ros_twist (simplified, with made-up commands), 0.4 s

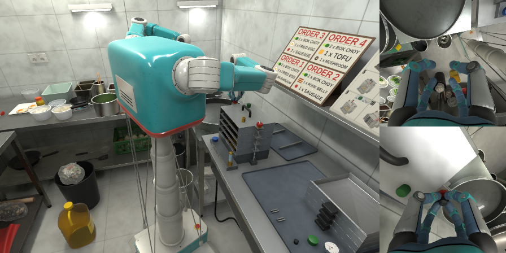R 480 -6 253, 2 0 -100, 33 94 1, 15, tips 0 -13 122, 14 0 123, 0 15 122, -14 0 122. L 359 324 321, 0 0 -100, 24 -97 0, 40, tips 0 26 123, 26 0 123, 0 -27 123, -27 0 123. Base. Camera -358 -780 746, 48 71 -52, 82 -57 -2

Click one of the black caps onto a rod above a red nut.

right_twist: {linear: {x: 0.000, y: 0.000, z: 0.000}, angular: {x: 0.00, y: 0.00, z: 0.00}}
right_gripper: {position: 0.028}
right_thumb: {thumb_x: 0.000, thumb_y: -0.008, thumb_z: 0.002}
right_index: {index_x: 0.009, index_y: 0.000, index_z: 0.002}
right_middle: {middle_x: 0.000, middle_y: 0.006, middle_z: 0.002}
right_ring: {ring_x: -0.006, ring_y: 0.000, ring_z: 0.002}
left_twist: {linear: {x: 0.000, y: 0.000, z: 0.000}, angular: {x: 0.00, y: 0.00, z: 0.00}}
left_gripper: {position: 0.040}
left_thumb: {thumb_x: 0.000, thumb_y: 0.000, thumb_z: 0.000}
left_index: {index_x: 0.000, index_y: 0.000, index_z: 0.000}
left_middle: {middle_x: 0.000, middle_y: 0.000, middle_z: 0.000}
left_ring: {ring_x: 0.000, ring_y: 0.000, ring_z: 0.000}
cmd_vel: {linear: {x: 0.000, y: 0.000}, angular: {z: 0.000}}
